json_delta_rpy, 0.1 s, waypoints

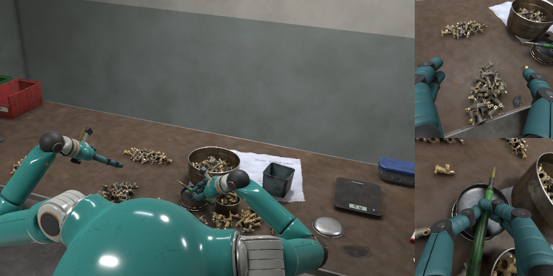R 561 65 59, 39 69 -61, 92 -23 32, 0, tips 0 -10 145, 12 0 143, -12 14 147. L 480 381 168, 78 -26 -57, -31 -95 0, 123, tips 0 70 145, 12 -69 147, -12 -70 147. Camera -608 -318 896, 85 26 -45, 32 -95 5

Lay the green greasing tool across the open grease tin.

{"right": {"position": {"x": 0.2, "y": 0.0, "z": 0.7}, "grip": 0.06, "thumb": {"thumb_x": 0.0, "thumb_y": -4.8, "thumb_z": -0.7}, "index": {"index_x": 0.0, "index_y": 5.3, "index_z": 0.2}, "middle": {"middle_x": 0.0, "middle_y": 3.7, "middle_z": -0.7}}, "left": {"position": {"x": 0.3, "y": -0.3, "z": -0.2}, "thumb": {"thumb_x": 0.0, "thumb_y": -0.6, "thumb_z": 1.5}, "index": {"index_x": 0.0, "index_y": -0.1, "index_z": -0.1}, "middle": {"middle_x": 0.0, "middle_y": 1.0, "middle_z": 0.6}}}
